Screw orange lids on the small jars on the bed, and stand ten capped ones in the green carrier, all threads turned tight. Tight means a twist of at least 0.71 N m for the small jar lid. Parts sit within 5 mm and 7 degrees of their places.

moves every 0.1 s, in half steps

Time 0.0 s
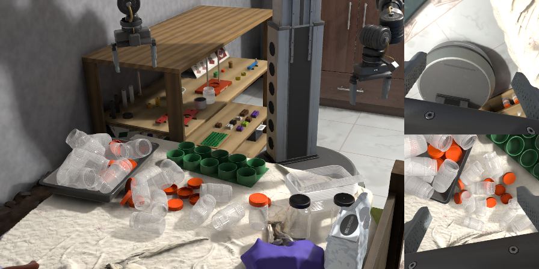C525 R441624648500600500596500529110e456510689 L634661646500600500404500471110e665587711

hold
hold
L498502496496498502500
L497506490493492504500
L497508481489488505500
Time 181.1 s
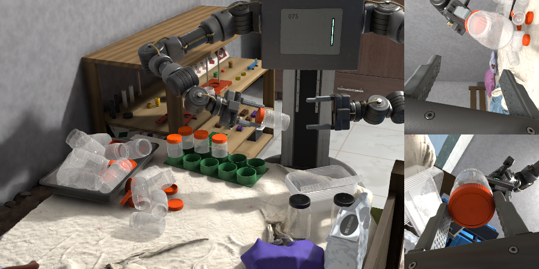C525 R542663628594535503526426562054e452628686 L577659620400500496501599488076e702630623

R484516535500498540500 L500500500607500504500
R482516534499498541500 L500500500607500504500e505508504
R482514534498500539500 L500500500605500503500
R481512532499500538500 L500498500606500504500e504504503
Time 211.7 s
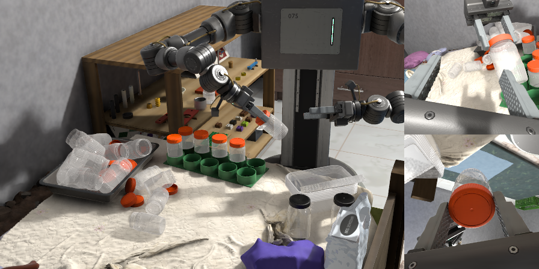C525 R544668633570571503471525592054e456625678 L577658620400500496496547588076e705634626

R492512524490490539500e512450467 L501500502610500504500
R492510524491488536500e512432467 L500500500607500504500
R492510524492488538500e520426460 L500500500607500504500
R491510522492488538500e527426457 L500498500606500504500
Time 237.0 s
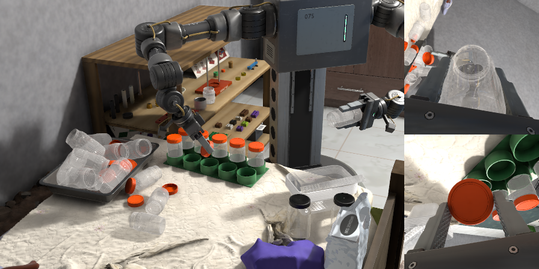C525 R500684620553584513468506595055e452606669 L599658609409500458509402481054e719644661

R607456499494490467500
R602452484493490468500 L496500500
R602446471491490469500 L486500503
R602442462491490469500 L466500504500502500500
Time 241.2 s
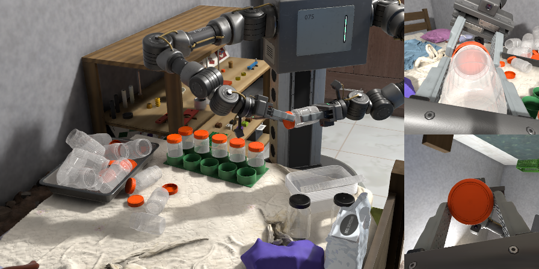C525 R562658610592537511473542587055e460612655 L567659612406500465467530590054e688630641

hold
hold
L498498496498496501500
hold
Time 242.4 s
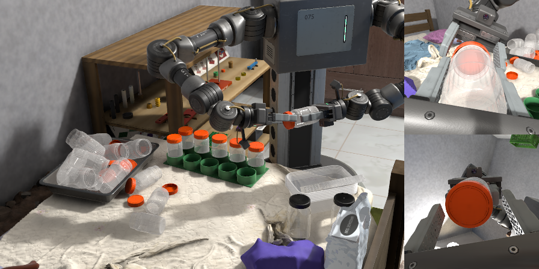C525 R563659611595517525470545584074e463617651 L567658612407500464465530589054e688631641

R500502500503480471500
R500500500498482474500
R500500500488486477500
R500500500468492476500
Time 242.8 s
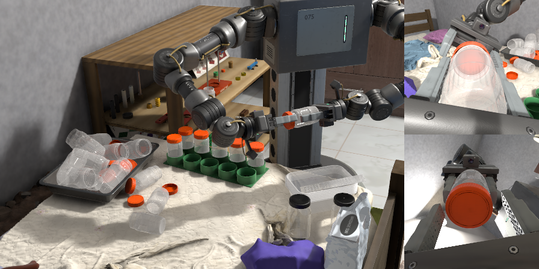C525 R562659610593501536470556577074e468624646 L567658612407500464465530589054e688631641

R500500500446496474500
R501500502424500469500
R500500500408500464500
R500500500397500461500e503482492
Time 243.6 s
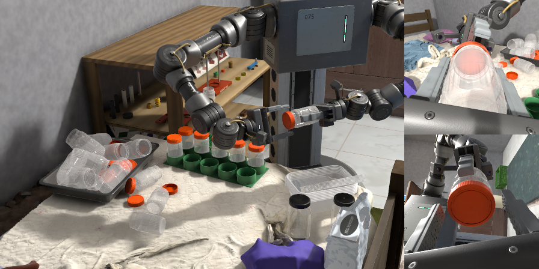C525 R562659611593500537516590459074e469620643 L567658612407500464465530589054e688631641

R500500500393500458500
R500500500394500460500e509482487
R502500499394500460500
R502500499393500458500
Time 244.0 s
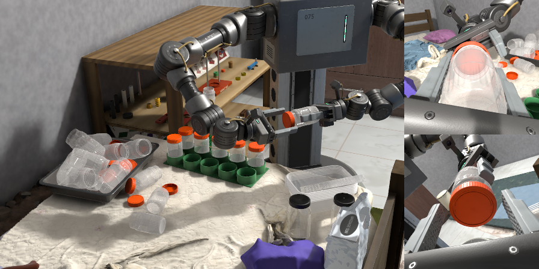C525 R562659610593501537535529411074e471617641 L567658612407500464465530589054e688631641

R500500500396500459500
R500498500407500462500
R501498502424500469500
R501500502450500481500
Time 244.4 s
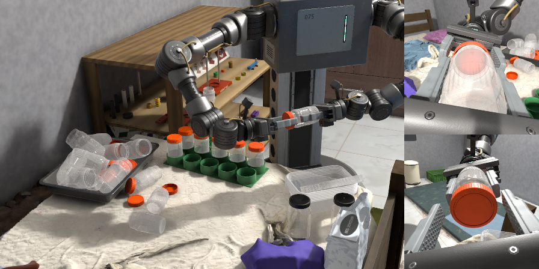C525 R562659610593500536534463413074e473615639 L567658612407500464465530589054e688631641

R500500500478500491500
R500500500495500498500
hold
R501498502500500500460
R501500502500500500460
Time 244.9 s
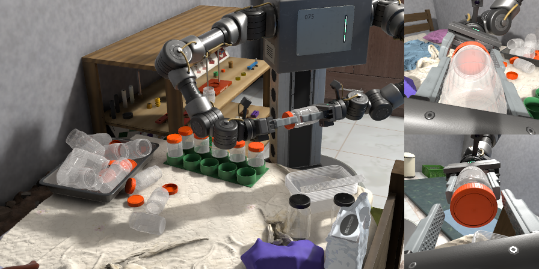C525 R562659610593500536533458416074e473615638 L567658612407500464465530589054e688631641

R500500500500500500460
hold
R500500500502500499460
R499500503502500499490
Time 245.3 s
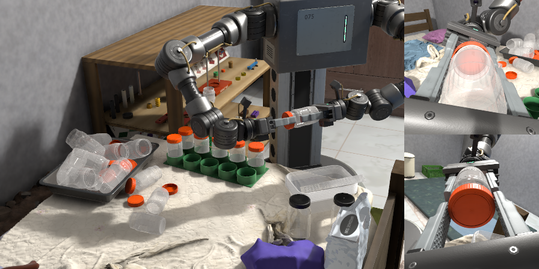C525 R562659610593500536533458416055e473615638 L567659612407500464466530589054e688631641

R499500503514500506490 L502498499489498497500e494494496
R501500502535498516490 L501498497468498490500
R501500502559498524500 L501498497444498479500
R501500502581500531500 L501498497427498472500
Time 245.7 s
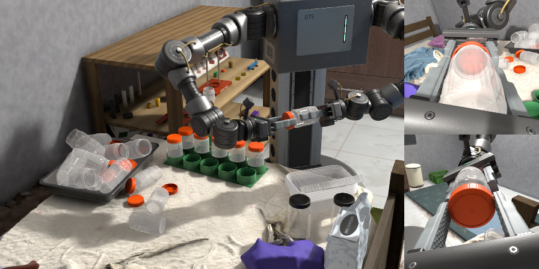C525 R563659610593501537536481409055e472615639 L567659612407500464469550581054e687628640

R499500503595502537500 L501498497415500469500e494492496
R498500501598502538500 L501498497412498469500e498504501
R500500500600502537500 L501498497410498469500
R501500502600502537500 L503498496410498469500e501506502
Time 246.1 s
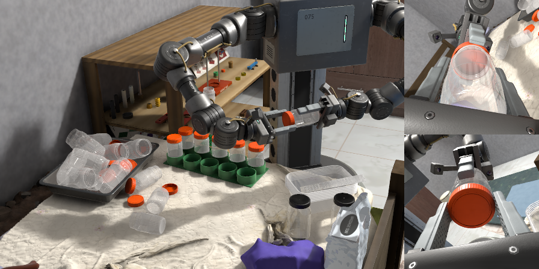C525 R563659610593501537531552420055e471617641 L567659612406501465488592536054e686626639

R499500503600502537500 L501498497410498469500e501508502
R499500503600500537500 L501498497410498469500e501508502
R499500503600500537500 L502498499410498469500e501506502
R499500503600500537500 L502498499412498469500e501508502
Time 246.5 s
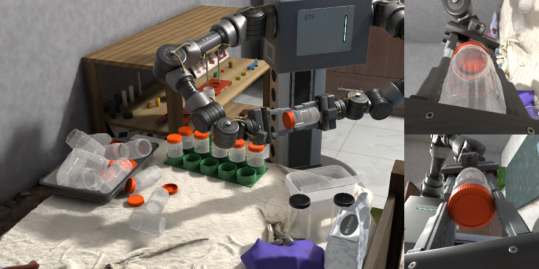C525 R563659610593501536509596475055e469620643 L567659612407501464511596474054e685626639

R499500503600500537500 L502498499412500469500e501506502
R498502501598500538500 L501498497412500469500e501504502
R498502501600500537500 L501498497410500469500e498504501
R498502501601498539500 L502498499409500468500e500502500
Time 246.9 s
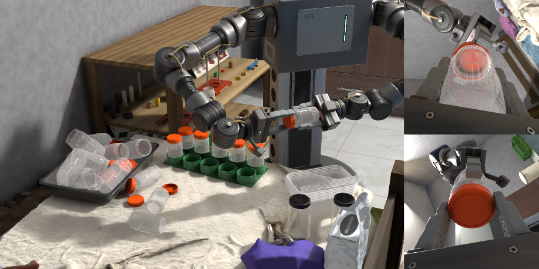C525 R563659610593500536486592536055e469623645 L566659612407501464528564428054e685627639

R498502501598498538500 L502498499412500469500e500502500
R498502501599498539500 L502498499412500469500e503502501
R499502503599500539500 L502498499411500467500e503500501
R498502501599500539500 L502498499413500466500e503500501
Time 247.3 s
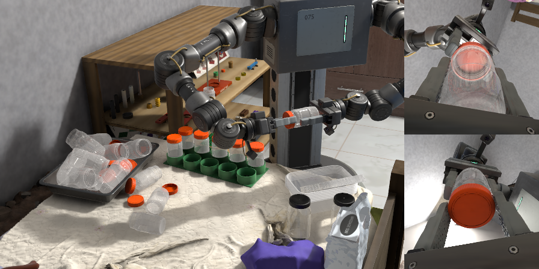C525 R563659610593499536466532589055e468626646 L566659612407500464536493407054e685627639

R498502501599498539500 L502498499413500466500e500500500
R500502500597498540500 L502500499413500466500
R498502501588498536500 L503498501422500470500
R498502501572498531500 L503498501435500475500
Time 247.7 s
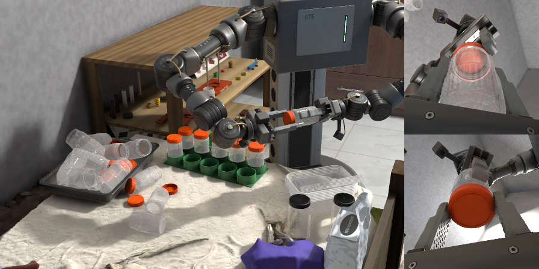C525 R563658611593499536467461586055e469629647 L566659612407500464528434430054e684626639

R498502501554498522500 L503498501452500480500e487478493
R499502498540500518500 L502500499463500485500
R497504499527500513500 L502500499475502490500
hold
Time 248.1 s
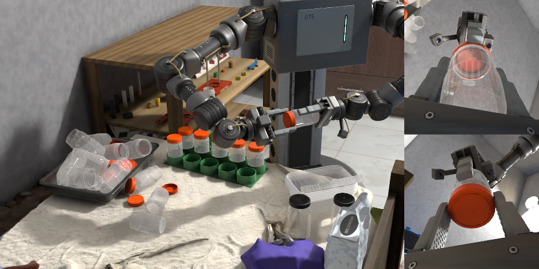C525 R563659610593500536473435571055e469630647 L566659612407500464520417448055e682623638

R498500501509498504500 L504500498491500496500
hold
hold
R499500503506500504500 L502500499494500496500
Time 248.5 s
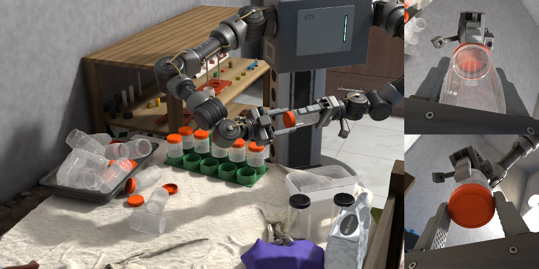C525 R563659610593500536473433569055e469630647 L566659612407500464519415450054e682623638

R499500503509500504500 L502500499491500496500
R498502501509498504500 L502498499491498496500
R498502501509498504500 L502498499492498497500
L504498498493500499500
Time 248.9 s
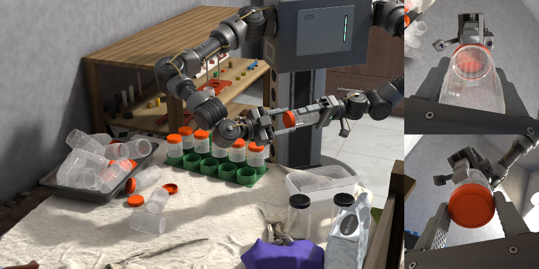C525 R563659610593500536474430566055e469631647 L566659612407501464518413454054e682622638

L502498499
L502498499497500499500
hold
R498502501504500503500
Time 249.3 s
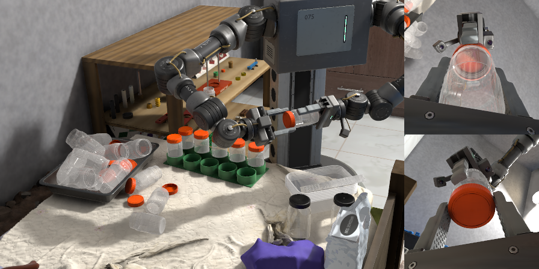C525 R563659610593500536475428565055e469631647 L566659612407500464517412455053e682622638

R498502501515500508500 L502498499497500499500
R498500501528500511500 L502498499495500498500
R498502501534498514500 L502498499492500497500
R499502503537498515500
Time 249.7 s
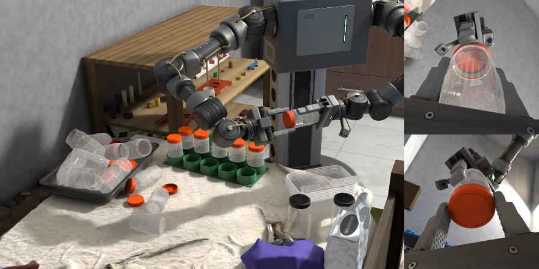C525 R563659610593500536478420555055e469631647 L566658612407500464517412455054e682622638

R500502500529500512500 L504500498489498497500
R500500500514500506500
L501500502495500498500
hold
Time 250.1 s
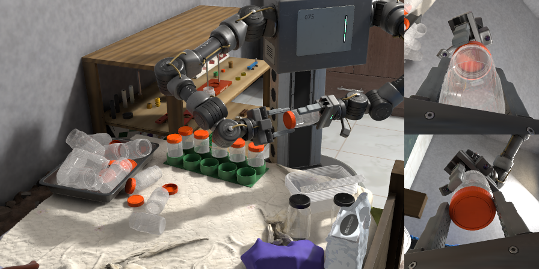C525 R563659611593500537482413546055e470632647 L567658612407500463517411457053e682622638

L499500503495502498523
hold
hold
hold
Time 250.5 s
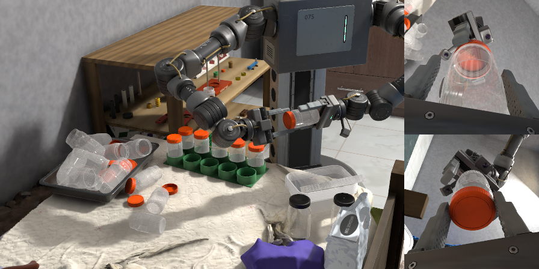C525 R563659610593500536483412544055e470632647 L567659612407500464516410459076e682622638

hold
R501498502500500500500
R501498502496500497500 L503500501
R500500500475500490500 L513500504
R500500500449500479500 L527500509
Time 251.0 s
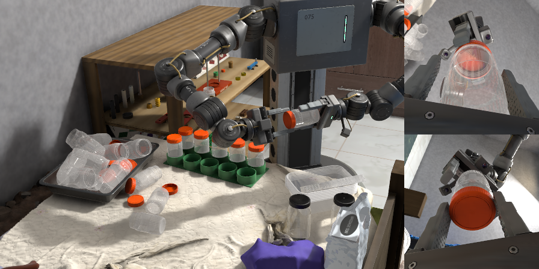C525 R563659611593500536481416550055e469632647 L567659612407500464516410459076e683622638

R500498500422500470500 L550498519
R501500502403500464500 L570498527e559486510
R500500500397500461500 L583500534e548468507
R500500500399500460500 L583500534e521444498
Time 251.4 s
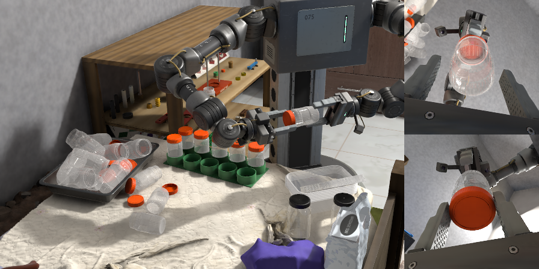C525 R563659611593500536465469588055e469629647 L581658617407500464516410459076e693619640

R500500500410500465500 L568500524502500499500e513450498
R500500500430500473500 L548500516507502501500e523482506
R497502504461500489500 L523500511523500511500e547520517
R496504505482500505500 L509500504548498520500e558548526
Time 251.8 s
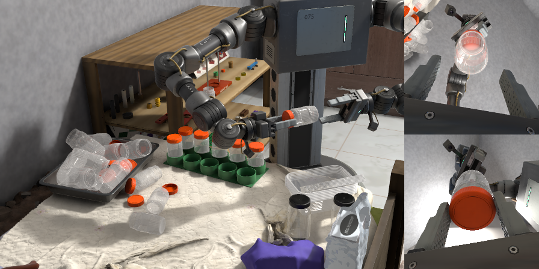C525 R563659611593501537464522591055e469626646 L591659621407500464518414453076e699614641

R489506510490500516500 L501500502574500530500e566566536
R485508514492500524500 L500498500592500536500e569580548
R480514517489500531500 L501500502601500539500e553570542
R476514519487500536500 L503500501601500539500
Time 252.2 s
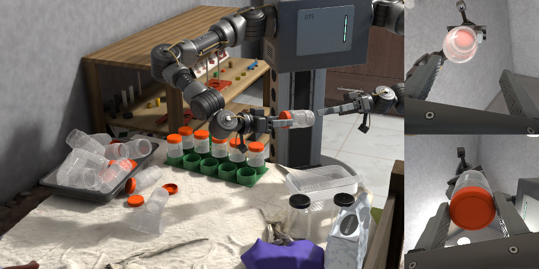C525 R560661613592518535461523589055e466619647 L592658621407500463534463414076e711629649

R474514520485500537500 L500500500601500539500
R472516519485500537500 L499500498603500539500
R474516520488498538500 L500500500603500539500e506514508
R473514518488498538500 L501500502601500540500
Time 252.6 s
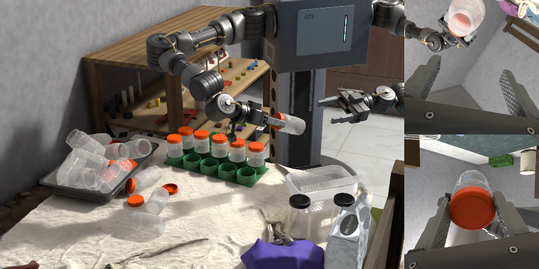C525 R554664617583545532455521587055e463611650 L591659621407500464533539414076e713633652

R473514518486498539500e494466505 L500498500601500540500
R472514519485500537500e493468508 L500500500603500539500e507514510
R472512519485500537500 L500498500603500539500
R471512517485500537500 L500498500603500539500e505512511
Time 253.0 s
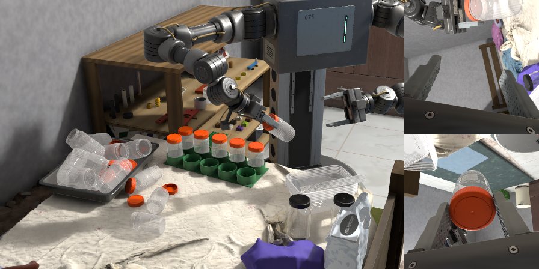C525 R549667621571565527451518585055e461605652 L591658621407500464517589457076e715637654

R471514517486500539500 L500502500603500539500
R471512517487500536500 L500500500601500539500e505514509
R469510518487500536500 L501500502603500539500
R469510518485500537500 L501500502603500539500
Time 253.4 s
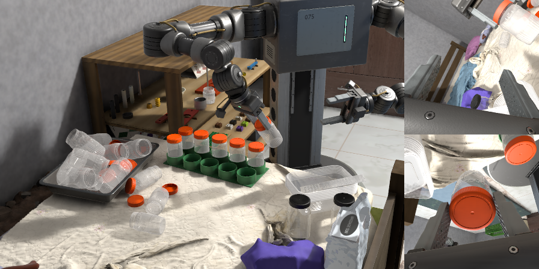C525 R543670624551584519447513584055e461601652 L591658621407500464489595528076e716640656

R469510518486500539500 L500500500603500539500e503516510
R471510517488500538500 L500500500601500539500
R468508516488500538500e524474472 L500500500603500539500e502512508
R468508516487498536500e531464468 L500500500603500539500
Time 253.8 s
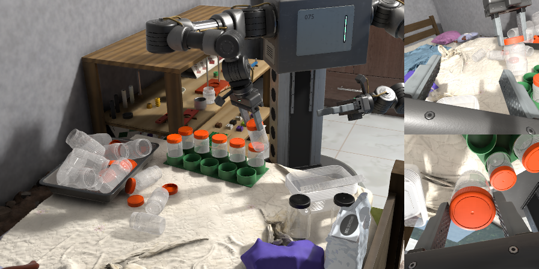C525 R536672628526596510445506583055e465597647 L591659621407500464468545583076e716644659

R472506516488498533500e535456467 L500498500601500539500
R476506515489500528500e534460469 L500500500601500539500
R482502509492500520500e527470477 L502500499584500533500
R489502505496500513500e518478482 L500500500566500524500
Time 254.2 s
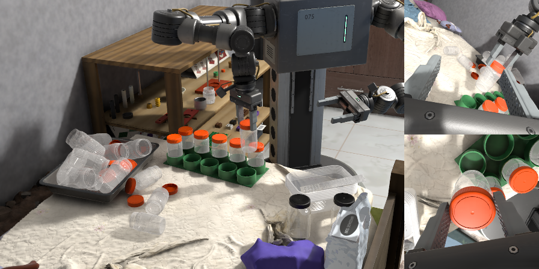C525 R530673631503600501443501582055e471589642 L591658621407500464466463587076e717647661

R495500503 L500500500539500514500
L501500502514500506500
R500500500500500500500
R500500500
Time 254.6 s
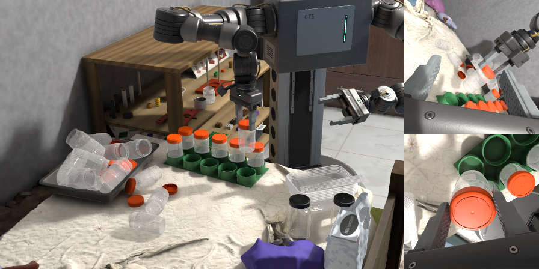C525 R529673631500600500443500582055e472588640 L591658621407500464469447579076e717648661

R500502500 L500500500503500501500
R500508500 L500500500520500508500
R499516498e505498497 L500500500539500516500
R498534496498500501500e507502492 L500500500559500524500
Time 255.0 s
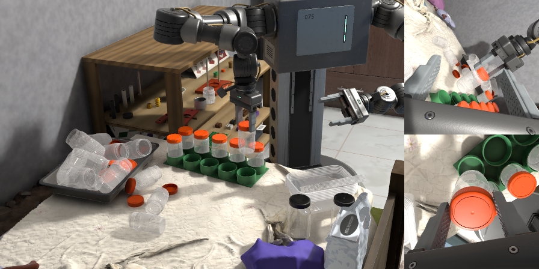C525 R529675631500600500443500582055e473588640 L591659621407500464473435571076e717649662

R498552496e507520487 L500498500574500527500
R498572496e503542485 L500500500581500531500
R496584497497500499500 L499500498581500531500
R497584499 L500502500582500532500e500512509
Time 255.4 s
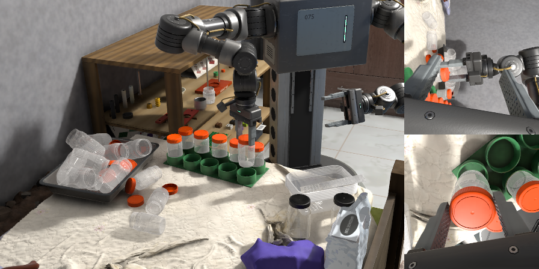C525 R529689630500600499443500582055e474595637 L591659621407500464490404524076e717652664

R500572500 L500498500579500532500
R500556500 L501500502570500527500
R500538500 L500500500553500520500
R500522500 L500498500531500511500
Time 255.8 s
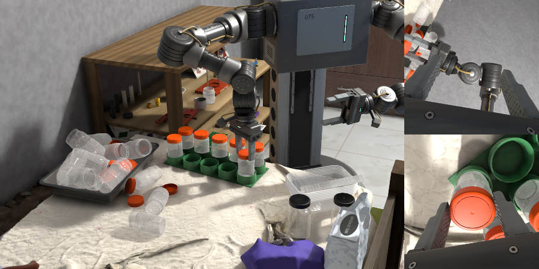C525 R528701630500600498443501582055e475603635 L591659621407500464509403476076e717654665

R501510502500500500510
hold
R500502500 L500500500500500500500
hold
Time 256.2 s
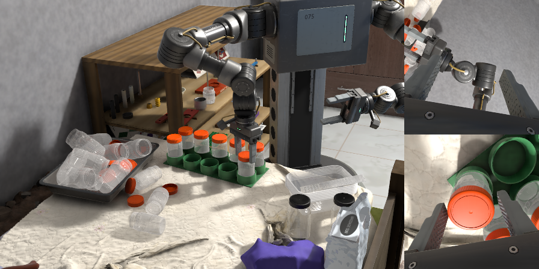C525 R528703630500600498443501582065e476604635 L591658621407500464511405471076e716654665

R500500500
hold
hold
R500488500
R496476497500502500505
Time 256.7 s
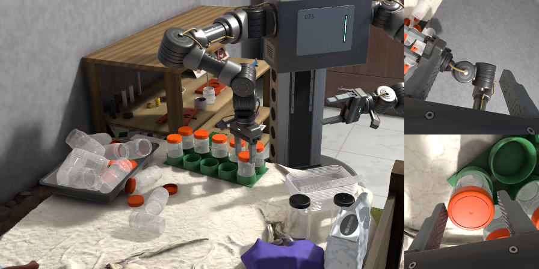C525 R528702630500600498443501582065e475604635 L591658621407500464511405471076e716654665

R487464491498506501500
R472464481496510502500
R451472462495516503500
R432484447493522504500
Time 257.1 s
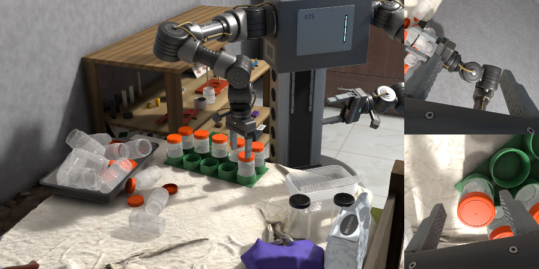C525 R523695626498600496449503586070e471600640 L591658621407500464511405471076e716654665

R419498438490528503500
R412508433490530503500
R406514431488532504500
R406514431487532502500
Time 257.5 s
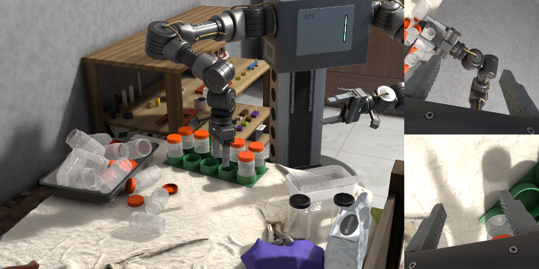C525 R505696612495599490468508594070e463602649 L591658621407500464511405471076e716654665

R405514429486532503500
R405512429486530503500e490502516
R407512428487530502500
R409512427487530500500
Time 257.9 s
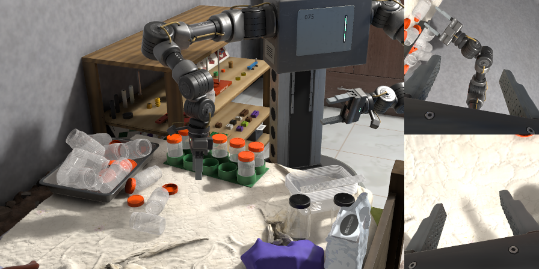C525 R485699598491598483490516598070e460603653 L591658621407500464511405471076e716654665

R407512428485532501500
R405514429484532499500
R407512428484530499500
R410512429484530499500
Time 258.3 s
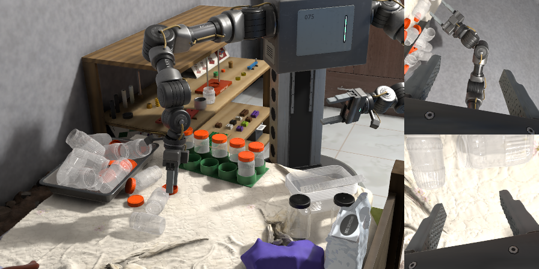C525 R468701585488597477510524596070e461606652 L591658621407500464511405471076e716654665

R420510435486526498500
R429510444488524499500e523514470
R450506460491516500500e519508472
R471504474493510499500
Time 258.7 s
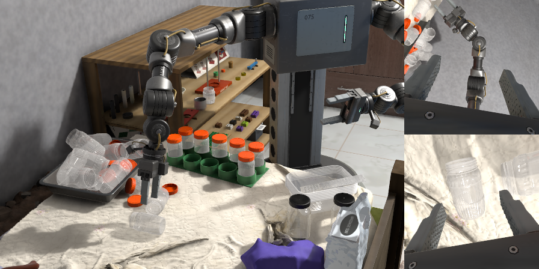C525 R451704572484594471528533590070e465609647 L591658621407500464511405471076e716654665

R487502488
hold
hold
hold
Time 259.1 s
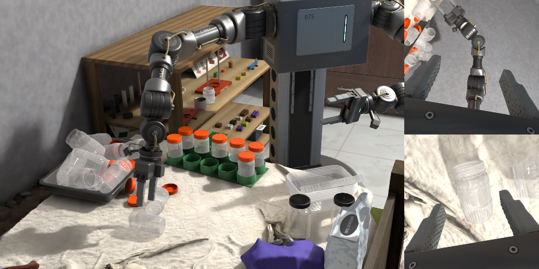C525 R449704570484594469530534589070e466609646 L591658621407500464511405471076e716654665

hold
hold
R498510496500502500496
R495522494499502498500
R493540490
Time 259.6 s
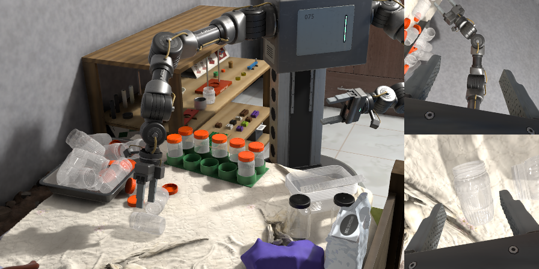C525 R449706569484594469531534589069e467611645 L591658621407500464511405471076e716654665

R489552488498500496500
R490556485
R492552484499500498500
R495540487
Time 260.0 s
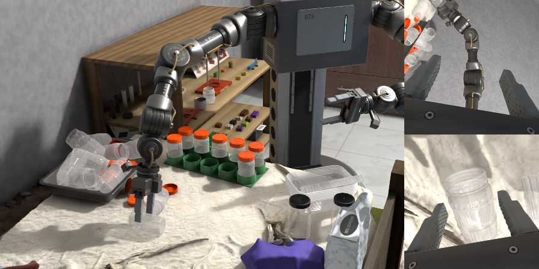C525 R447717567486594469532534588066e473619640 L591658621407500464511405471076e716654665

R496524493
R498510496
hold
hold
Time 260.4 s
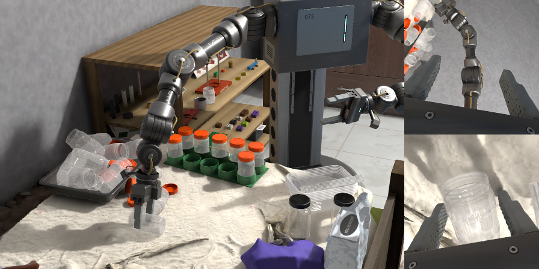C525 R446721565486594469532534588066e475623638 L591658621407500464511405471076e716654665

R500500500500500500460
R500500500500500500460
R500500500500500500460
R500498500500500500460
R501498502500500500490
